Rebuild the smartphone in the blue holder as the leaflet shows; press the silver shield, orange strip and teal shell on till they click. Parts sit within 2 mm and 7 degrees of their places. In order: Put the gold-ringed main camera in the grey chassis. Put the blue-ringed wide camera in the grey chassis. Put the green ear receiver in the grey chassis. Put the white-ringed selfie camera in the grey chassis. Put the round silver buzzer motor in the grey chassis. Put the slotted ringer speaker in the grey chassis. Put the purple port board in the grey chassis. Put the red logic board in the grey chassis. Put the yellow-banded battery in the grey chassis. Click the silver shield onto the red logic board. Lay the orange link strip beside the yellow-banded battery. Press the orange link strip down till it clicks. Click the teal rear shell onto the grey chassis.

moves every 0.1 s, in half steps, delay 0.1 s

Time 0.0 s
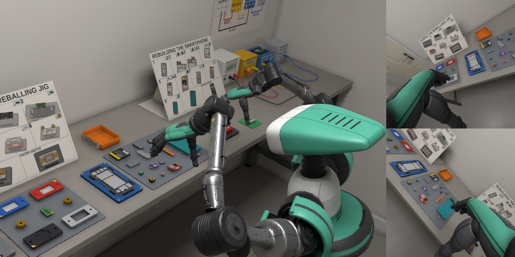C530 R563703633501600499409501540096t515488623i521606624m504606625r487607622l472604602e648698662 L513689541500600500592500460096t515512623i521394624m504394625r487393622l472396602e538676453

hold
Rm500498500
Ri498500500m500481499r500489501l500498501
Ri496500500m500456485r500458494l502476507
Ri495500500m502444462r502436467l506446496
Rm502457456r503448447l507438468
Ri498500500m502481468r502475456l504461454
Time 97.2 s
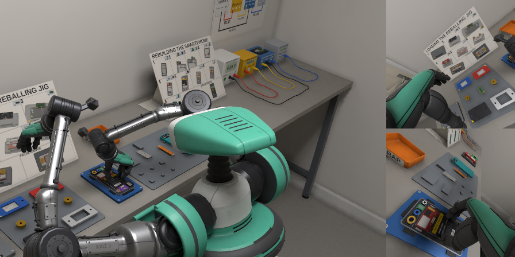C530 R467752595496600500567503575037t515520625i524571626m507574626r490543556l478542551e527681604 L425689526500600499576499435096t515512623i521394624m504394625r487393622l472396602e449690442

Rt500506499i499500499m500498499r500499502l500499501
Rt500500499i500504500m500501500r500498506l501498505
Rt500496500i500506500m500504500l501497506
Rl501498506
R500500500t500496500r500500502l500499504
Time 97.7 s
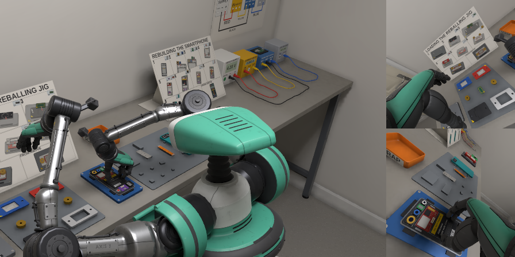C530 R467752595496600500567503574044t515518624i524576625m507577626r490541562l479539557e527681604 L425689526500600499576499435096t515512623i521394624m504394625r487393622l472396602e449690442

Rt500498500r500500502l500500502
Ri500501500r500500502l500500502
Rr500500502
Rr500500502
Rr500500502
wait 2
R500494500
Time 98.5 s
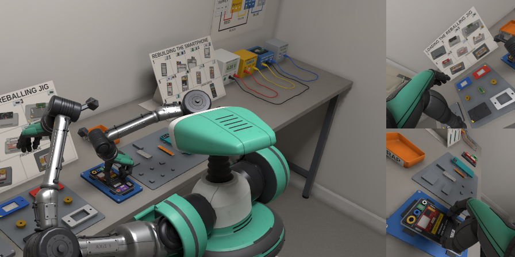C530 R467752595496600500567503575047t515515624i524578625m507578626r490540566l478539560e527681604 L425689526500600499576499435096t515512623i521394624m504394625r487393622l472396602e449690442

R500486500
R502474500
R502468500
R500472500
R500482500
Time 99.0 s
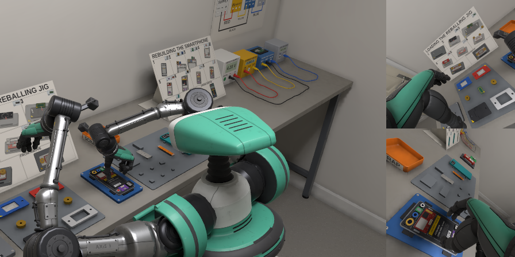C530 R467745595496600500567503574047t515515624i524578625m507578626r490540566l479539560e528679604 L425689526500600499576499435096t515512623i521394624m504394625r487393622l472396602e449690442

R500492498
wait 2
R500498500
hold
Rt500497501i499504501m499496498
Rt500489501i497513501m498480487
Rt500480500i495522500m499471471
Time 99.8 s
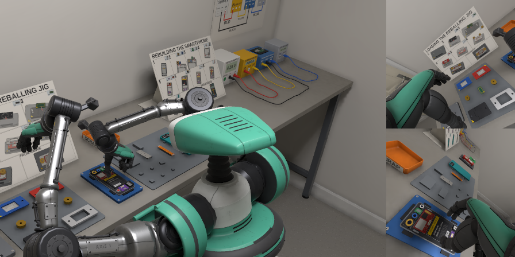C530 R467745594496600500567503574050t515512625i523583626m505571622r490540566l479539560e528678604 L425689526500600499576499435096t515512623i521394624m504394625r487393622l472396602e449690442

Rt500477498i494523497m500472458
Rt500482498i494515497m502486464
Rm501495478
hold
Rm500499497
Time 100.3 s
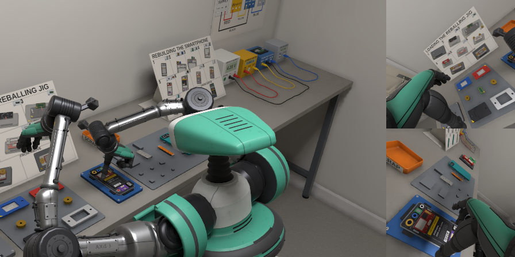C530 R467745594496600500567503575072t515488623i515606624m506544576r490540566l479539560e528678604 L425689526500600499576499435096t515512623i521394624m504394625r487393622l472396602e449690442

Rt500504501i500497501
R502500504t500510502i500492502m500500499
R505500510t500515501i500489501
R512500523t500513498i499487500
R517500534498500498500t500510494i499489494e519490516
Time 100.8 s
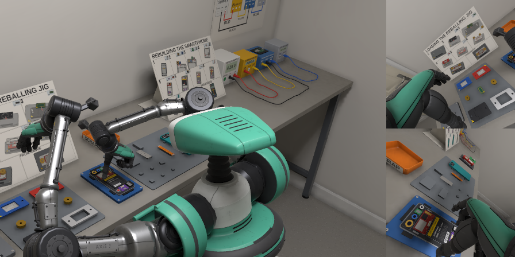C530 R468745597496600500567503575051t515502624i515594625m506544574r490540566l479539560e530678605 L425689526500600499576499435096t515512623i521394624m504394625r487393622l472396602e449690442

R520502544t500510487i500488486e518494520
R522502548498500496500t501511484i501488483e522496522
R522504550t501510488i501490488e524502526
R522502550498502498500t502512493i502490495e522504526
R522502550498502498500t500502499i500499500e522500522
